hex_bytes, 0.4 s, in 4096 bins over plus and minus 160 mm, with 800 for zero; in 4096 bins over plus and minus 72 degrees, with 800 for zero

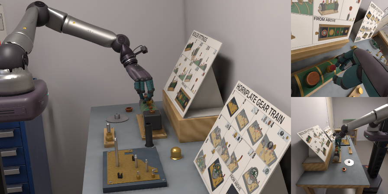R -30 450 1587, 0 100 0, 66 0 -75, 22, tips 15 28 124, 23 65 125, 6 66 125, -10 40 66, -21 39 60. Base. Camera 584, -2 27 96, 100 6 0

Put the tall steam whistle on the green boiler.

57878188380F7FB445C188017D880180781480280080C80180080080080480D7FB800800800
